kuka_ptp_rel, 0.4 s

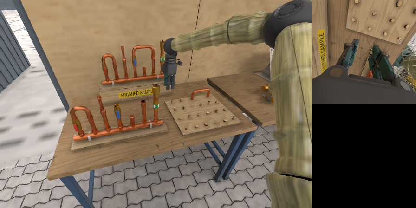R joints 127 30 36 78 -49 -69 -66, 883 -291 207, 0 1 -100, -100 -2 0, 39. Torso joints 601. Base. Head -14 37. Camera 135 -22 651, 78 -19 -60, -24 -97 0

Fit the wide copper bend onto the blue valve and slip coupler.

PTP_REL {A1 -3.58, A2 3.42, A3 -0.99, A4 -7.00, A5 -0.70, A6 -0.81, A7 -8.61}
